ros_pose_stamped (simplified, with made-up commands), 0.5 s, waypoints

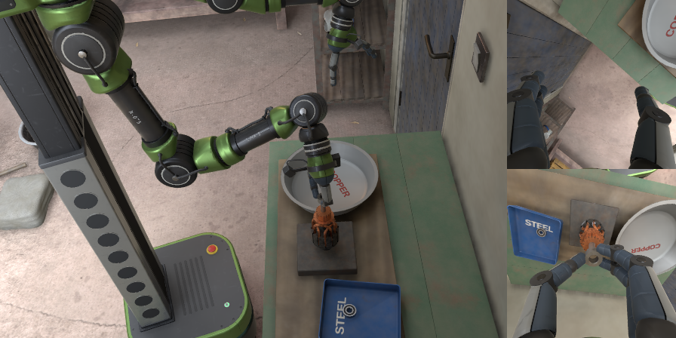R 474 -395 245, 0 0 -100, 6 100 0, 14, tips 0 -15 144, 12 16 146, -12 17 146. L 735 40 255, 27 -6 -96, -94 -25 -24, 126, tips 0 75 145, 12 -74 147, -12 -74 147. Base. Camera 226 -1173 1232, 9 69 -72, 95 -26 -14
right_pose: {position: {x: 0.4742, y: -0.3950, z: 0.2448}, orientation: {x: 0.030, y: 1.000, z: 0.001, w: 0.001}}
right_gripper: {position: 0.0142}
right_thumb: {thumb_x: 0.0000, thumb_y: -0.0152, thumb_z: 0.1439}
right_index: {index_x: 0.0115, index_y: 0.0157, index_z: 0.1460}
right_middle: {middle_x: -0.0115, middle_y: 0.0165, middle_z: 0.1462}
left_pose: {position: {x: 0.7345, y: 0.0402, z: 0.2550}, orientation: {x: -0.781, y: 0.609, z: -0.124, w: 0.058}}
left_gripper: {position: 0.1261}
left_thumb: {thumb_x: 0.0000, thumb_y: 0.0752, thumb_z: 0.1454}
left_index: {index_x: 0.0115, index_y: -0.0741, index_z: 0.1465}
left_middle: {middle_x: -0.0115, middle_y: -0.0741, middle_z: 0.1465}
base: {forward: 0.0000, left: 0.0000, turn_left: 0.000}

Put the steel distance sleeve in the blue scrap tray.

right_pose: {position: {x: 0.4884, y: -0.4817, z: 0.2226}, orientation: {x: 0.030, y: 1.000, z: 0.000, w: 0.000}}
right_gripper: {position: 0.0000}
right_thumb: {thumb_x: 0.0000, thumb_y: 0.0036, thumb_z: 0.1346}
right_index: {index_x: 0.0115, index_y: -0.0003, index_z: 0.1392}
right_middle: {middle_x: -0.0115, middle_y: 0.0003, middle_z: 0.1393}
left_pose: {position: {x: 0.7348, y: 0.0403, z: 0.2547}, orientation: {x: -0.779, y: 0.612, z: -0.122, w: 0.058}}
base: {forward: 0.0003, left: 0.0000, turn_left: 0.000}
